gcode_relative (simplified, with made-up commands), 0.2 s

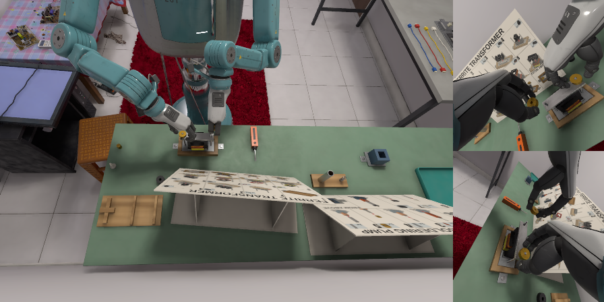R 496 -17 902, 0 0 -100, 40 92 0, 33, tips 15 23 125, 24 71 125, 6 70 125. L 492 93 945, -1 0 -100, -100 0 1, 17, tips 16 -29 124, 24 -62 125, 7 -62 125. Base. Camera 868 86 1558, -42 6 -90, 3 100 6

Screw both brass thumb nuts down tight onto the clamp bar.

T2 G91 G1 X3.4 Y-8.9 Z-11.7 A0.4 B-0.1 C2.7 S2.8
